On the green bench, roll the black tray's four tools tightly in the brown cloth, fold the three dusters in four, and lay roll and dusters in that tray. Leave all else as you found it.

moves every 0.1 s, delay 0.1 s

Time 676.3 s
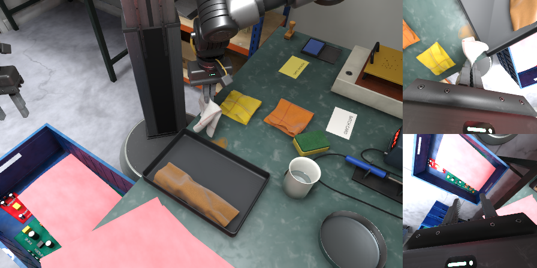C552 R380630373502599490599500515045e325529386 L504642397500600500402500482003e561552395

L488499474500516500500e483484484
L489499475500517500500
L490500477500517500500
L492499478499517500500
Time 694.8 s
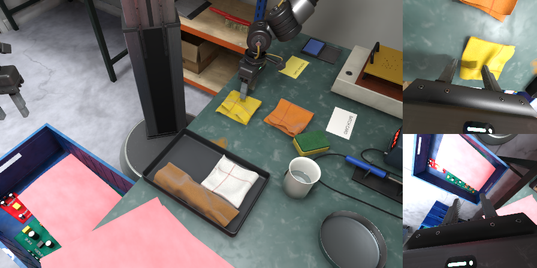C552 R380630373502599490599500515045e325529386 L539671434495600493443491419056e597567457

hold
hold
L500503500
L499506500
L499509501
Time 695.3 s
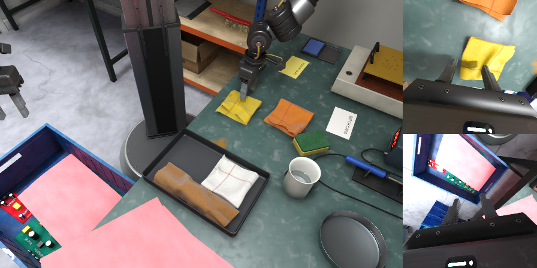C552 R380630373502599490599500515045e325529386 L539672434495600493443491419056e596568458

L499510501
L499511501
L500511501
L500509501
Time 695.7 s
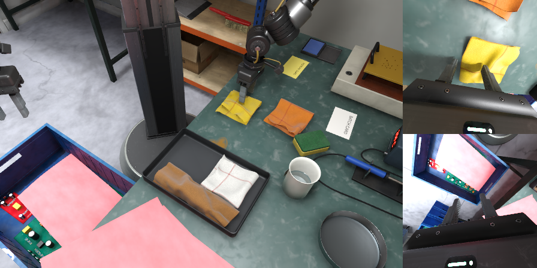C552 R380630373502599490599500515045e325529386 L539676435495600493442491419056e594570458

L500507501
L499504501
L499502500500500500496
hold
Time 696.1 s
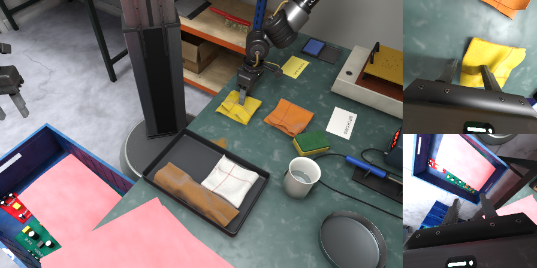C552 R380630373502599490599500515045e325529386 L539679435495600493443491419056e593571458

L498501498499500501494
L497501496
L498501496498500501496
L497501496498499502500
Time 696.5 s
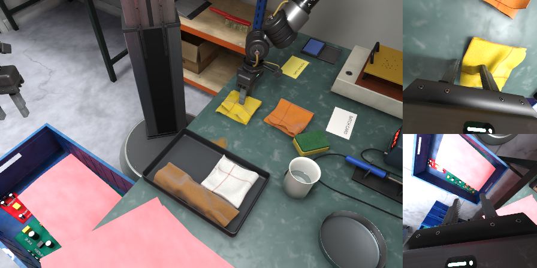C552 R380630373502599489599500515045e325529386 L539679435495600493442491419049e593571458

L498501498498499502495
L498501497
L498501497498500501495
L497501496498500502500
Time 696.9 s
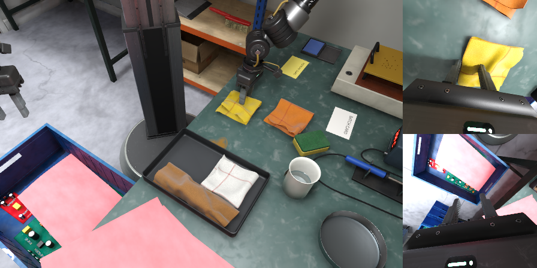C552 R380630373502599489599500515045e325529386 L538679434494599491443489419040e594571458

L498501497498500502496
L497501496497500502500
L498501497497500502495
L498501496497500502500
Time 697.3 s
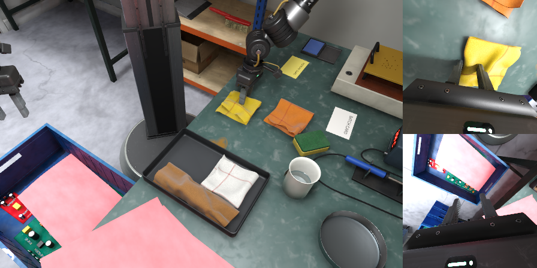C552 R380630373502599490599500515045e325529386 L538679433492599488443486419028e594571459

L498501497497500502496
L498502496497500502500
L499502497497500502495
L498502497
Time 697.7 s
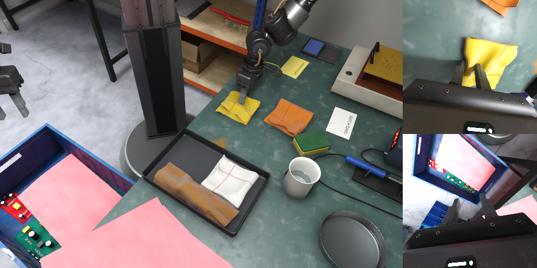C552 R380630373502599489599500515045e325529386 L537679432490598485443482420025e594570460

L497501495498499502494
L496501494
L498501496499500501494
L498501496
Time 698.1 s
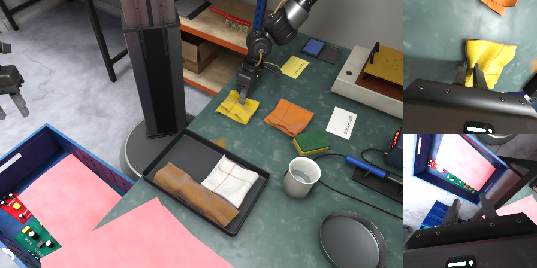C552 R380630373502599490599500515045e325530386 L536679431488598483444480420011e594571460

L499500498500500500497
L499500498500500500496
L499500499500500500496e500499496
hold
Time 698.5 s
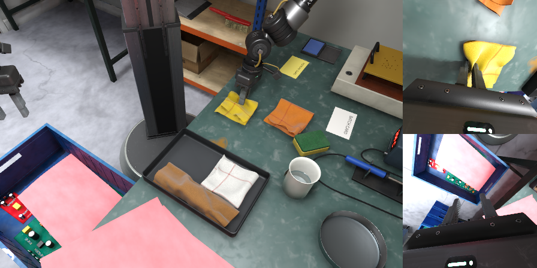C552 R380630373502599489599500515045e325529386 L536679430488598483444479420010e594571460

L500500500500500500497
L500500500500500500497
L500500500500500500497
L500500500500500500497
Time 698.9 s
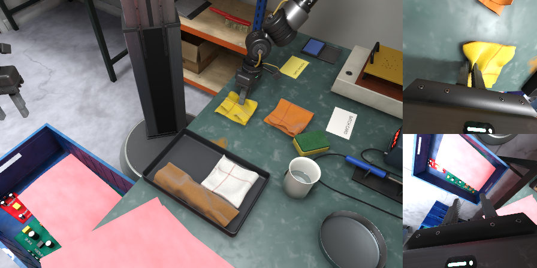C552 R380630373502599490599500515045e325529386 L536679430488598483444479420008e594570459

L500500500500500500497
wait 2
L500497500
L500493500501500499500
L500492499501500499497
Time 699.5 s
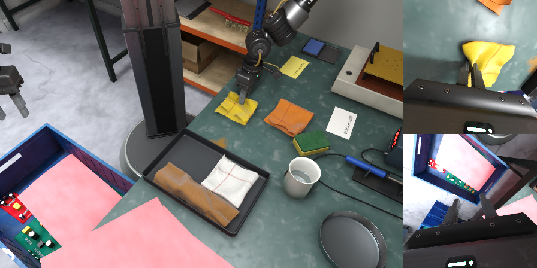C552 R380630373502599490599500515045e325529386 L535677430488598483444480420008e594570459

L500492499501500499500
L499491499
L499491499501500499500
L499491498
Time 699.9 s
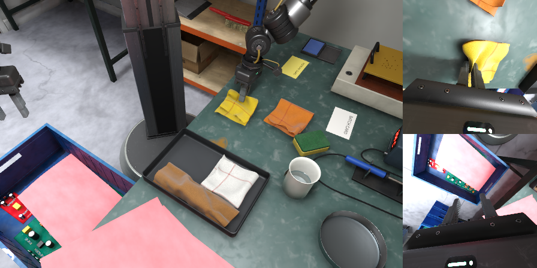C552 R380630373502599490599500515045e325529386 L535673430490598485443481420008e595569458

L499491498501500500500
L499490498501500500500
L499490497502500499500
L498490497
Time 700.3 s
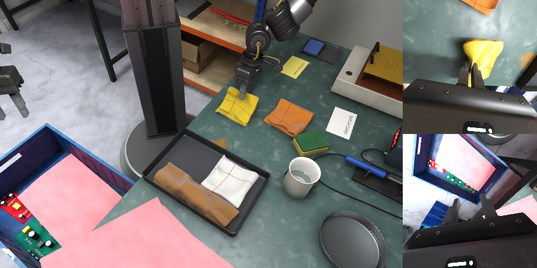C552 R380630373502599490599500515045e325529386 L535670429490598486443483420008e596567457

L497490497501500499500
L497490497501500499500
L497490497
L497489496501500500500
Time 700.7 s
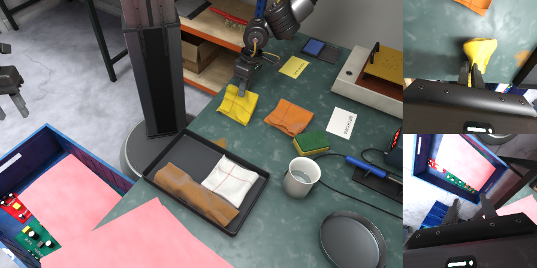C552 R380630373502599490599500515045e325529386 L534665427491599487443485419008e597566455

L498490496501500499500
L498494497501500499500
hold
hold
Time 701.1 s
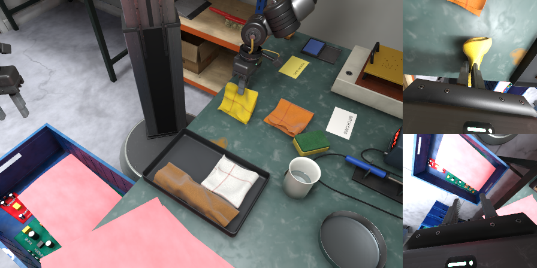C552 R380630373502599490599500515045e325529386 L533662426492599488443486419008e597566452

L501500501
hold
hold
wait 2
L499494499500501500500
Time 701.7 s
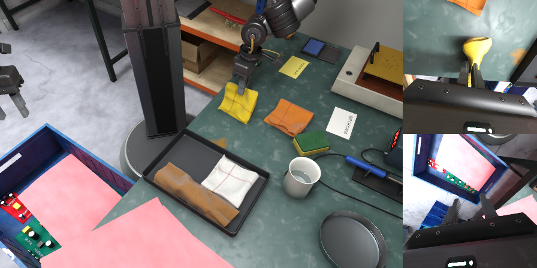C552 R380630373502599490599500515045e325529386 L533662426492599489443486419008e597566452

L498488498501503499500
L498485497501504499500
L496486496501503499500
L495487496501503499500
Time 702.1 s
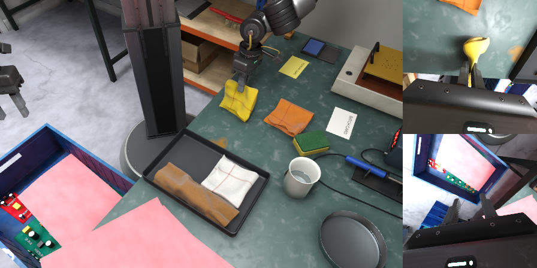C552 R380630373502599490599500515045e325529386 L532657426493599490439487421008e597565449

L495488495501504499500
L494489495501504499500
L494490495501504499500
L494490494501506499500
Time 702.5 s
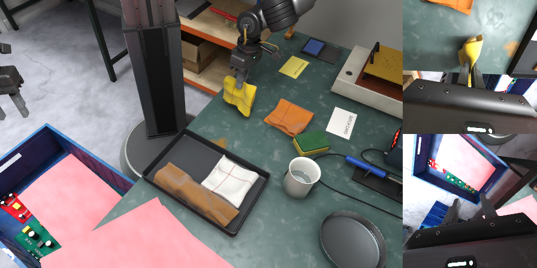C552 R380630373502599490599500515045e325529386 L530652423493599491435489425008e595565442

L492491493501509499500
L491491492501511499500
L489491492501511499500
L489491491501511499500
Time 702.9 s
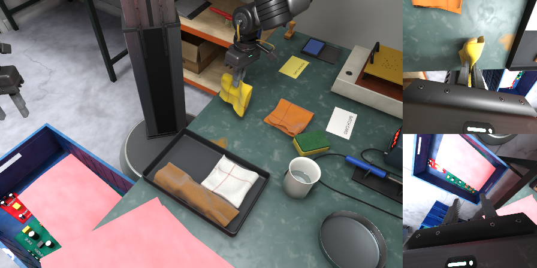C552 R380630373502599490599500515045e325529386 L526648420493600493425490434008e591565434

L487491489501512499500e486497472
L486492489501512499500e485494468
L486493489501511499500e484491466
L485494489501511499500e484490466
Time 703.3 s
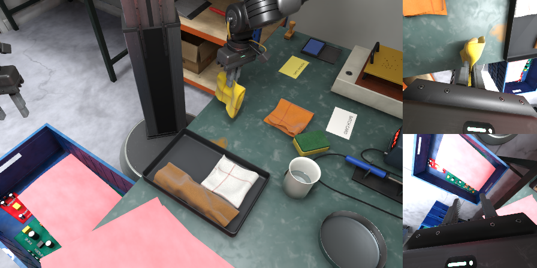C552 R380630373502599490599500515045e325529386 L521645416494600495416492446008e586563425

L485494488501511499500e483488466
L486496489501511499500e483487469
L486497488501512499500e483488472
L485498488501512500500e484491478
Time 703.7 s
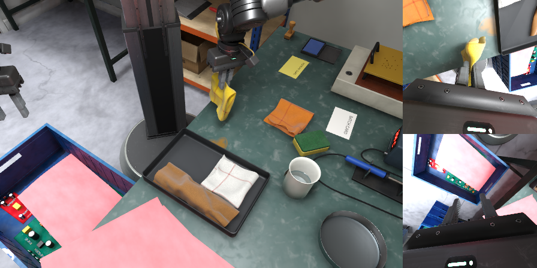C552 R380630373502599490599500515045e325529386 L514642411494600497407494463008e577557408

L485499488501513501500e485495484
L485500488500513501500
L484499487500513501497
L483499487500513500500
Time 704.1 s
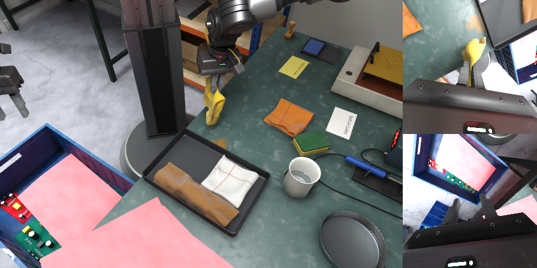C552 R380630373502599490599500515045e325529386 L508642406493600499402493481007e570556402

L482499486500513500500
L482499486500513501500
L482499486500513501500
L483500486500514501500
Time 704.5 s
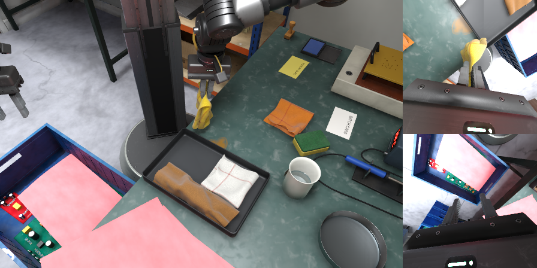C552 R380630373502599490599500515045e325529386 L500642400492600501400492501007e562555397

L484500487500513500500
L484499487500513500500
L485499487500513501500
L486499487500513501500
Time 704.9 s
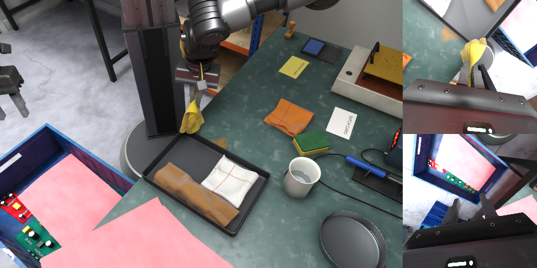C552 R380630373502599490599500515045e325529386 L493642395492600502402492518007e556554394

L487500488500513501500
L488501489500511501500
L489501490499508500500
L489501490499507500500
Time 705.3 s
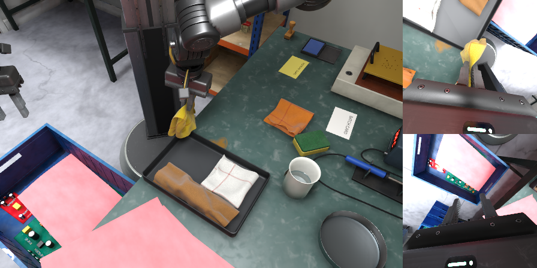C552 R380630373502599490599500515045e325529386 L487642389492600504408491537007e549552390

L490502490500507500500
L490504490500507501500
L490504491500507501500
L491505491500507501500
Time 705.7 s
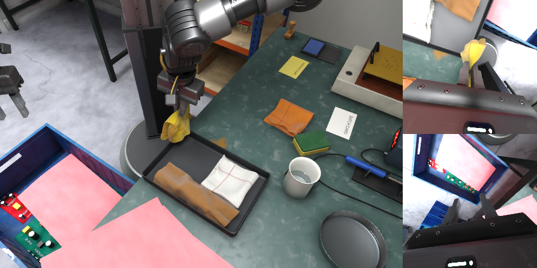C552 R380630373502599490599500515045e325529386 L482643385492600505412490547007e544552388

L492505491500507500500
L492505492500507500500
L493505493500506501500
L496503496499504501500
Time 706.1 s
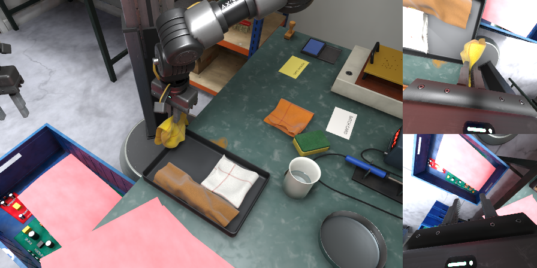C552 R380630373502599490599500515045e325529386 L479645382492599506417490555006e540552387

L499501499
hold
hold
hold
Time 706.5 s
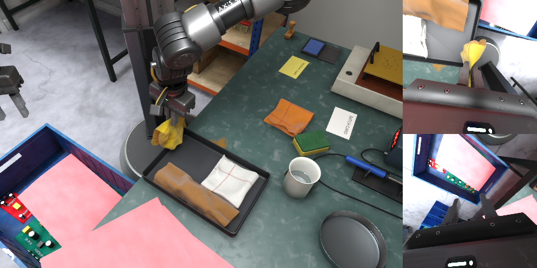C552 R380630373502599490599500515045e325529386 L478646381491599506419489558006e539552387

hold
hold
hold
hold
hold
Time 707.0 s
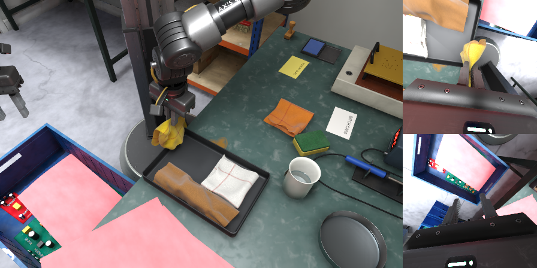C552 R380630373502599490599500515045e325529386 L478646381491599506419489557006e539552387

L497503502501500500500
L493506505
L493507505501500501500
L494507504
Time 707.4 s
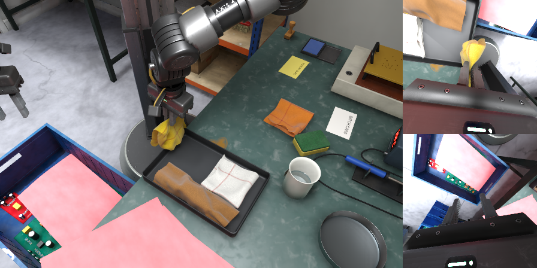C552 R380630373502599490599500515045e325529386 L476648382491599507419489557006e537553388

L496507503501500502500
L498507502
L501507500501500501500
L501506499
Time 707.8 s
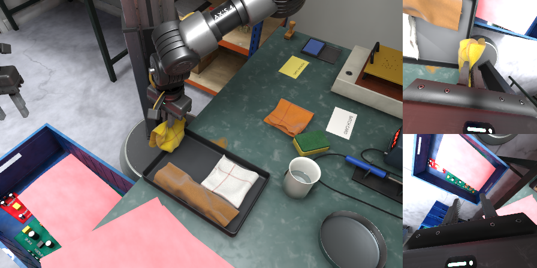C552 R380630373502599490599500515045e325529386 L475651383489599508419486557006e536556389

L503506498500500501500
L505507497500500501500
L506507497
L506507496
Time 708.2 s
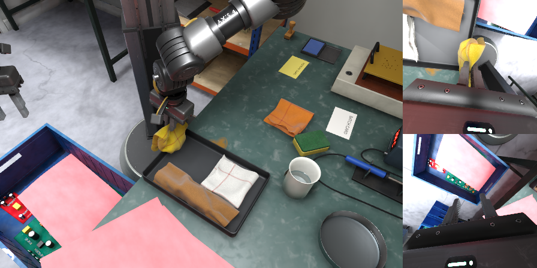C552 R380630373502599490599500515045e325529386 L476654382488599509419485557006e537557390

L507507496
L507507496501500501500
L508506495
L509506494
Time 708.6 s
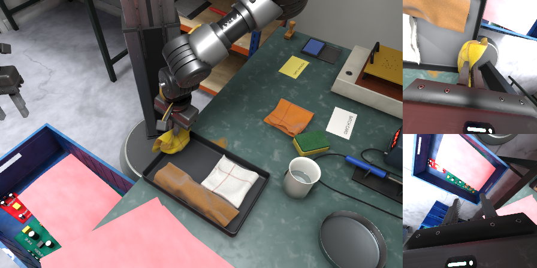C552 R380630373502599490599500515045e325529386 L480657380487599510419484557006e539558391

L509507494
L509507494
L509506494
L509506494500500501500
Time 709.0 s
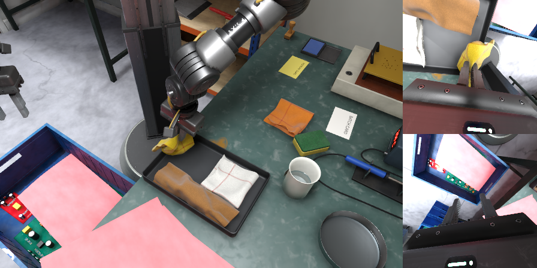C552 R380630373502599490599500515045e325529386 L483660377487599510419484557006e540558391

L509507494
L509507494
L508507494
L508507495
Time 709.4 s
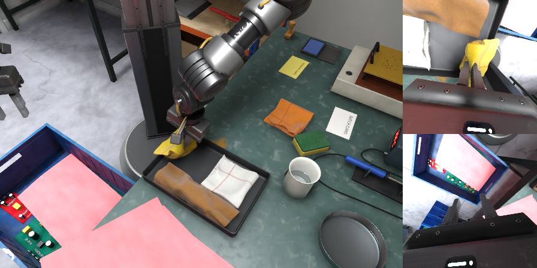C552 R380630373502599490599500515045e325529386 L487663374486599510419483557006e540559392

L508507495
L508506495501500501500
L508506495
L508506495
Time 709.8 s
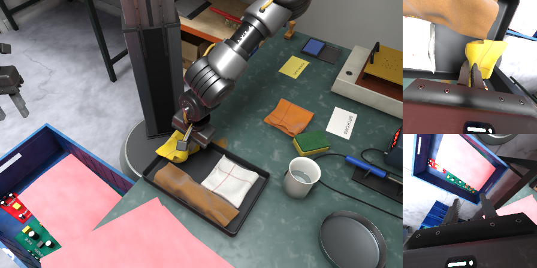C552 R380630373502599490599500515045e325529386 L490666372485598511420481557006e540560392

L507506495
L507506495
L507506496
L506506496
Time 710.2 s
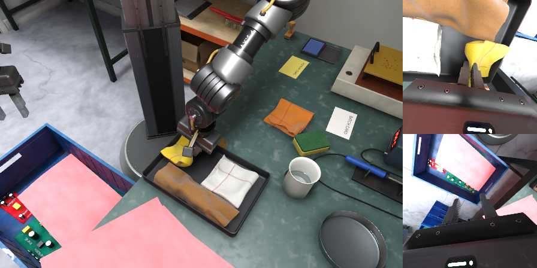C552 R380630373502599490599500515045e325529386 L493669370485598511420482557006e540560393

L506506496500500501500
L506505496
L506505496
L506505496
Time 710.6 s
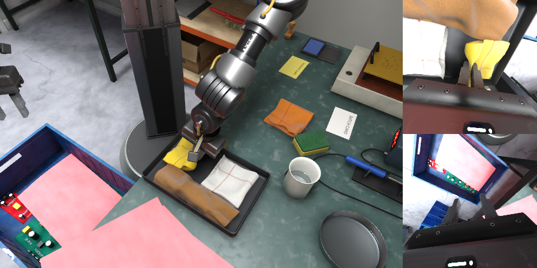C552 R380630373502599490599500515045e325529386 L496671368484598511420481556006e539561393

L505505496
L505505497501500501500
L505505497
L505504497
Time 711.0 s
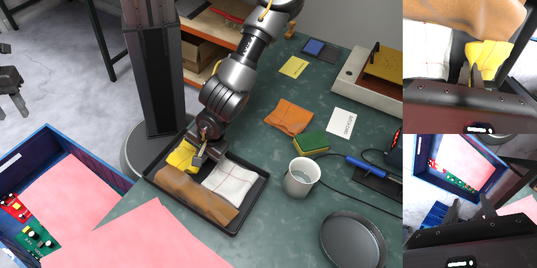C552 R380630373502599490599500515045e325529386 L498673366483598512420479556006e537562393

L503503498
hold
hold
hold
hold
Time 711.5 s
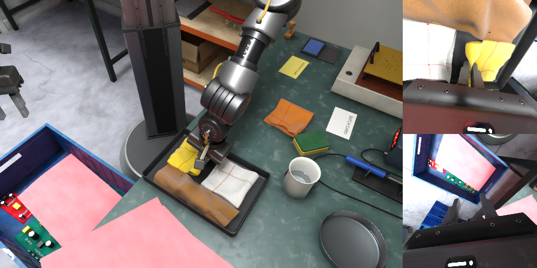C552 R380630373502599490599500515045e325529386 L499674366483598512420479556006e536563394

hold
L501501500
L501503500499500499500
L501504499498500498500
L501504499499500498500
hold
